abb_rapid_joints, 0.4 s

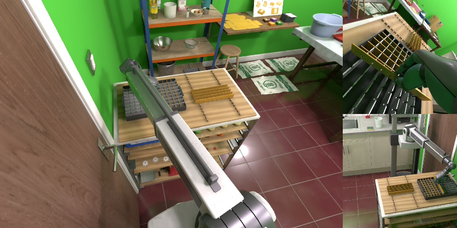R joints -19 88 306 -36 -99 102, 809 145 969, -4 0 -100, 7 -100 0, 0, tips 15 40 122, 24 53 121, 6 53 123, -7 29 64, -17 31 57. Torso joints 698. Base. Head -10 50. Camera 30 159 1673, 63 -11 -77, -17 -99 0
MoveAbsJ [-18.8,88.0,305.9,-35.6,-98.6,101.8], vmax, fine, tool0;
g_MoveTo 0.0;
Set_thumb [14.5,40.3,122.2];
Set_index [23.5,52.8,120.6];
Set_middle [5.6,52.9,122.9];
Set_ring [-7.5,29.0,64.1];
Set_little [-16.7,30.8,56.7];
Set_torso [698.0];
Set_base [0.0,0.0,0.0];
Set_head [-9.8,50.3];

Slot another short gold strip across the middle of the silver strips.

MoveAbsJ [-18.8,87.6,304.7,-35.3,-97.8,102.3], vmax, fine, tool0;
g_MoveTo 0.3;
Set_thumb [15.9,56.3,115.7];
Set_index [21.6,46.8,117.9];
Set_middle [6.0,44.3,118.5];
Set_ring [-7.8,29.3,62.4];
Set_little [-16.0,30.8,57.5];
Set_base [0.0,0.1,0.0];
